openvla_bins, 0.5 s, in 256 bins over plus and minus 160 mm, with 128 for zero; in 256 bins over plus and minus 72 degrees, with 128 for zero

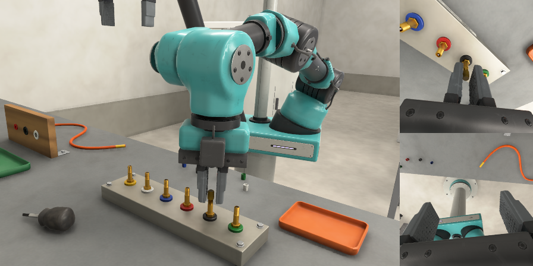R -163 -254 718, -3 96 28, -93 -13 34, 94. L 18 86 477, -4 96 29, 99 6 -9, 14. Camera 288, 3 -96 -28

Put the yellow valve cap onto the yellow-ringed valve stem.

128 128 128 128 128 128 255 128 128 128 125 224 157 38
